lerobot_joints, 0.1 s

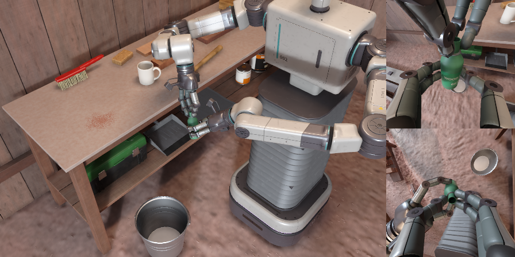R joints 73 44 -51 97 -99 95 -30, 561 -145 1035, 13 30 -95, -22 -92 -32, 12, tips 0 -13 146, 12 16 147, -12 15 147. L joints 88 30 -91 94 -96 30 -107, 568 -125 975, 32 -75 -58, -95 -26 -19, 29, tips 0 24 145, 12 -22 146, -12 -23 146. Torso joints 241. Camera 1249 545 1890, -51 -51 -69, -70 71 -1
{"right_j1.pos": 73.5, "right_j2.pos": 43.9, "right_j3.pos": -50.7, "right_j4.pos": 96.9, "right_j5.pos": -98.9, "right_j6.pos": 95.3, "right_j7.pos": -30.4, "right_grip.pos": 9, "right_thumb_x.pos": 0.0, "right_thumb_y.pos": -13.4, "right_thumb_z.pos": 145.9, "right_index_x.pos": 11.5, "right_index_y.pos": 15.9, "right_index_z.pos": 146.6, "right_middle_x.pos": -11.5, "right_middle_y.pos": 14.7, "right_middle_z.pos": 146.9, "left_j1.pos": 87.7, "left_j2.pos": 29.9, "left_j3.pos": -91.0, "left_j4.pos": 94.1, "left_j5.pos": -96.2, "left_j6.pos": 29.9, "left_j7.pos": -107.3, "left_grip.pos": 23, "left_thumb_x.pos": 0.0, "left_thumb_y.pos": 24.3, "left_thumb_z.pos": 145.0, "left_index_x.pos": 11.5, "left_index_y.pos": -21.6, "left_index_z.pos": 145.9, "left_middle_x.pos": -11.5, "left_middle_y.pos": -22.7, "left_middle_z.pos": 146.2, "t1.pos": 240.6}

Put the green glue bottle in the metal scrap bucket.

{"right_j1.pos": 73.5, "right_j2.pos": 43.9, "right_j3.pos": -50.7, "right_j4.pos": 96.9, "right_j5.pos": -98.9, "right_j6.pos": 95.3, "right_j7.pos": -30.4, "right_grip.pos": 0, "right_thumb_x.pos": 0.0, "right_thumb_y.pos": -9.2, "right_thumb_z.pos": 145.8, "right_index_x.pos": 11.5, "right_index_y.pos": 10.9, "right_index_z.pos": 146.6, "right_middle_x.pos": -11.5, "right_middle_y.pos": 8.7, "right_middle_z.pos": 146.9, "left_j1.pos": 87.7, "left_j2.pos": 29.9, "left_j3.pos": -91.0, "left_j4.pos": 94.1, "left_j5.pos": -96.2, "left_j6.pos": 29.9, "left_j7.pos": -107.3, "left_grip.pos": 11, "left_thumb_x.pos": 0.0, "left_thumb_y.pos": -5.7, "left_thumb_z.pos": 131.3, "left_index_x.pos": 11.5, "left_index_y.pos": 0.9, "left_index_z.pos": 137.3, "left_middle_x.pos": -11.5, "left_middle_y.pos": -0.6, "left_middle_z.pos": 138.7, "t1.pos": 240.6}
